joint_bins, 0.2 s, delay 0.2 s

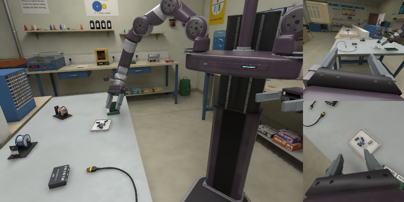R joints 67 51 54 51 -115 -43 -132, 349 -521 93, 58 20 -79, 17 -98 -13, 64. L joints 75 58 43 119 -112 -68 137, 254 167 252, 71 -70 -7, -71 -70 -11, 94. Torso joints 905. Base. Camera 845 185 444, -71 -61 -36, -64 77 -3

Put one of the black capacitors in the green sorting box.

127 131 127 124 128 131 127 174 128 128 128 128 128 128 128 255 128 128 128 128
